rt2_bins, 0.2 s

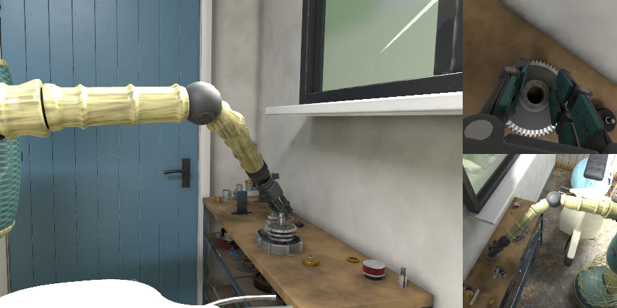R 1096 -219 37, 62 -5 -78, -8 -100 0, 37. Base. Camera -21 -1199 401, 65 76 -9, 76 -65 2

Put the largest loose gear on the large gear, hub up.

0 128 128 135 128 128 128 195 128 128 128
